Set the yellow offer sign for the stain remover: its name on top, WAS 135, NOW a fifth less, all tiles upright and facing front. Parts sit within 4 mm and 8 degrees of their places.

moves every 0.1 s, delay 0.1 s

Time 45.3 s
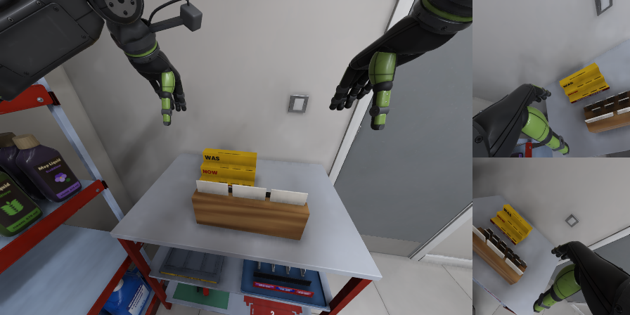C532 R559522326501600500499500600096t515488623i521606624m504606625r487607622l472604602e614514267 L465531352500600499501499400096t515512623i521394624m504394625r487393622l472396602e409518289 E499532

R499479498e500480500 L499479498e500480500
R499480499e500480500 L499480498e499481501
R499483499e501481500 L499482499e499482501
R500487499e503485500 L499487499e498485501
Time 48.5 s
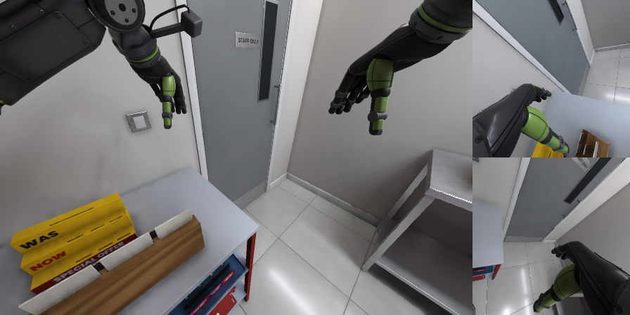C532 R559524325500600500499500600096t515488623i521606624m504606625r487607622l472604602e615515266 L465533352500600499501499400096t515512623i521394624m504394625r487393622l472396602e408519289 E499532

B503504468
B502503477
B501501487
hold
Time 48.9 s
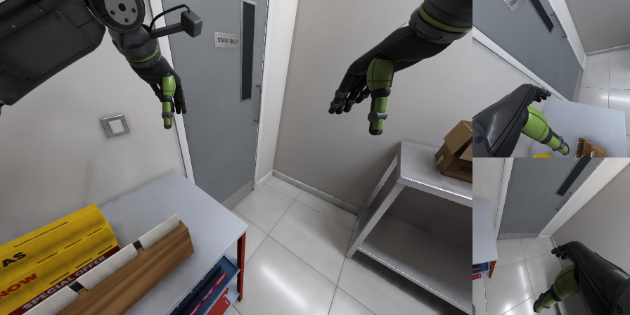C532 R559524325500600500499500600096t515488623i521606624m504606625r487607622l472604602e615515267 L465533352500600499501499400096t515512623i521394624m504394625r487393622l472396602e408519289 E499532

hold
hold
hold
hold
E505501
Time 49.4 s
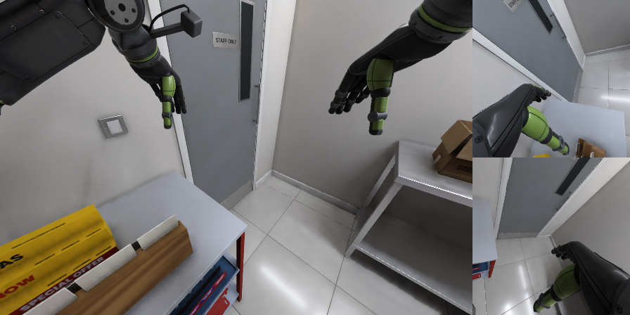C532 R559524325500600500499500600096t515488623i521606624m504606625r487607622l472604602e615515266 L465532352500600499501499400096t515512623i521394624m504394625r487393622l472396602e408519289 E499532

E524504
E554509
E588514
E617519
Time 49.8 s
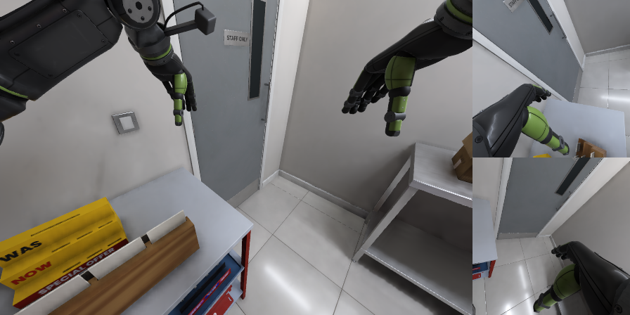C533 R567523320501600500508500600096t515488623i521606624m504606625r487607622l472604602e618515256 L476532355500600499493499400096t515512623i521394624m504394625r487393622l472396602e414519297 E504533

E635522
E639522
E628520
E604517
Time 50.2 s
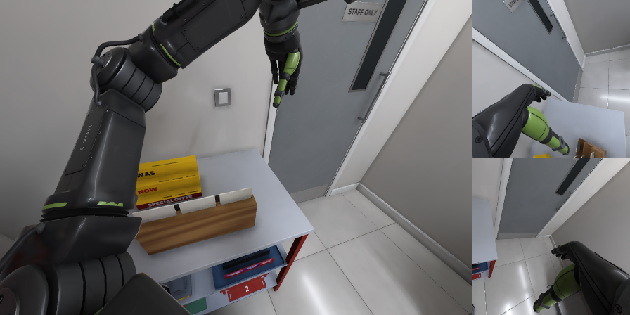C539 R607522268501600500563500577096t515488623i521606624m504606625r487607622l472604602e612513186 L553530348499600500437499423096t515512623i521394624m504394625r487393622l472396602e468517337 E539538

E570511
hold
hold
hold
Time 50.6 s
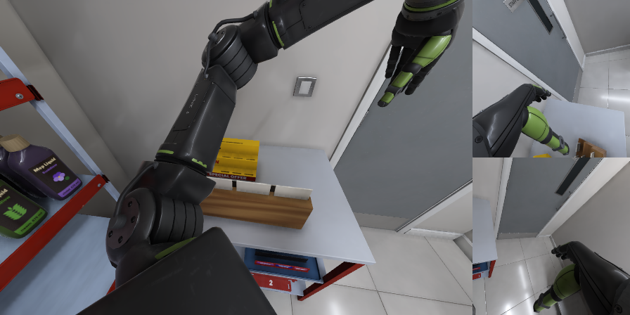C541 R614521236500600500583500556096t515488623i521606624m504606625r487607622l472604602e595512157 L585529329499600500417499444096t515512623i521394624m504394625r487393622l472396602e501516343 E556541

hold
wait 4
Li501500500r500511501l500502501
Li502500500m501500500r500542494l502524507
Li502500500m502500500r502563467l506554496
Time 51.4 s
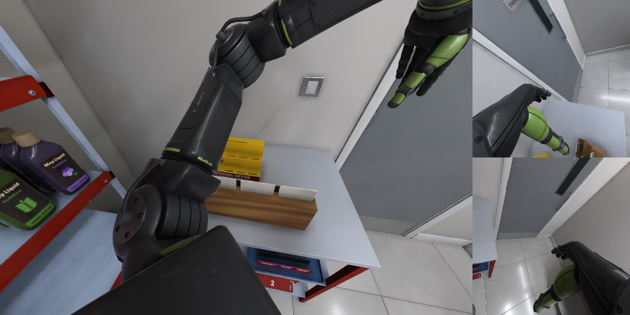C541 R614521234500600500584500554096t515488623i521606624m504606625r487607622l472604602e593512155 L586529327499600500416499446096t515512623i522395624m504394625r487401622l472398603e503516343 E557541

Lr503550448l507561468
Ll505538455
Ll501511465
Ll500500486
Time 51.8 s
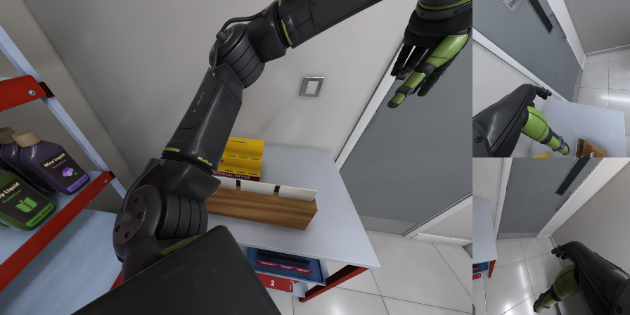C541 R614521234500600500584500554096t515488623i521606624m504606625r487607622l472604602e593512155 L586529327499600500416499446096t515512623i523394624m506394625r490460572l479463570e503516343 E557541

Lt500499500i501501500m500501500r500499495l500498494
L498499500t500488501i501515501m500512500
L497498501500502500500i500515501
L492498506498505499500t500486501i500513500m500512500r500500499
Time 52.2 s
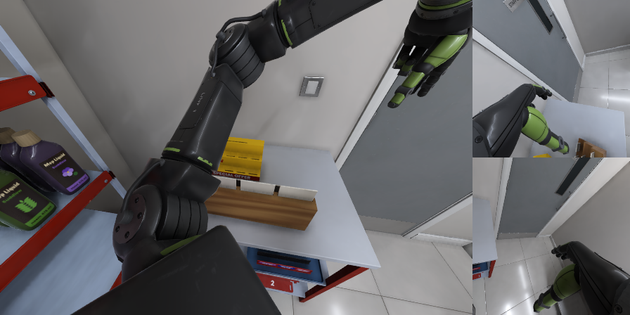C541 R614521234500600500584500554096t515488623i521606624m504606625r487607622l472604602e593512155 L586529328499600500416499446088t515505624i524404626m506401625r490459567l479461560e503516343 E557541

L486498512496509498500t500488500i500512500m500512500
L478503520494514497500t500487500i500512500m500512500
L470511527493519496500t500488500i500512500m500512500
L462524535492521497500t500489500i500512500m500512500
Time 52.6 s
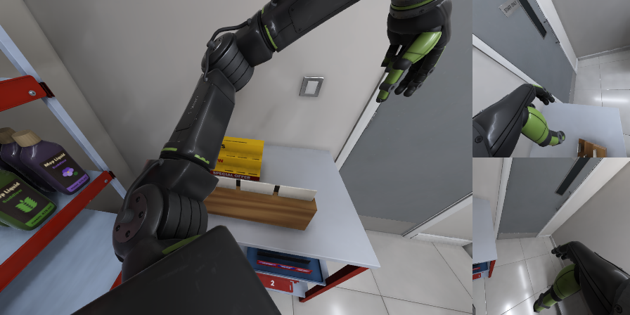C541 R614521234500600500584500554096t515488623i521606624m504606625r487607622l472604602e593512155 L580530334502600493408499461056t515490624i524420625m506416625r490460566l479460560e492525351 E557541

L458536539491522498500t500490500i500512500m500512500
L456550541490523499500t500491500i500512500m500512500e451545515
L455561542490523499500t500490500i500506500m500512500e450542508
L455568542490523500500t500490500i500506500m500505500
